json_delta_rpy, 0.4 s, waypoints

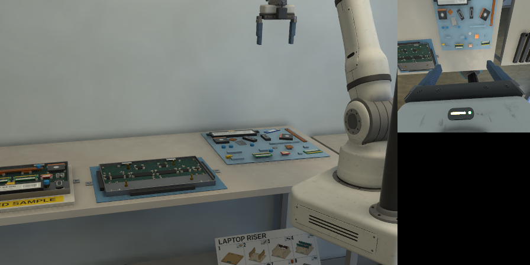R 554 -241 1242, 0 0 -100, -46 -89 0, 110. Base. Camera -463 1130 1430, 68 -67 -30, -70 -71 1

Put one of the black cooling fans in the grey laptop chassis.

{"arm": {"position": {"x": 8.9, "y": -8.8, "z": 0.2}, "rotation": {"roll": 0.0, "pitch": 0.0, "yaw": -2.5}}}
